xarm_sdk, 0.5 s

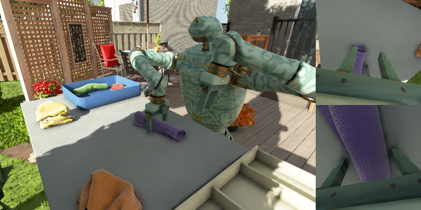R 517 46 815, 0 -1 -100, -99 -17 0, 94. L 483 270 977, 17 -13 -98, 98 10 16, 45. Base. Camera 975 620 1232, -58 -72 -39, -78 62 1
right.set_servo_cartesian([516.7, 45.9, 814.9, -179.8, -0.5, -80.4])
right.set_gripper_position(725)
left.set_servo_cartesian([482.8, 269.6, 977.0, 170.7, 8.6, 94.6])
left.set_gripper_position(347)
base.move(0.0, 0.0, 0.0)

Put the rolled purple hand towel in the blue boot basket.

right.set_servo_cartesian([517.1, 45.1, 815.0, -179.8, -0.5, -80.4])
right.set_gripper_position(449)
left.set_servo_cartesian([482.8, 269.4, 976.7, 170.7, 8.6, 94.6])
base.move(0.0, -0.1, 0.0)
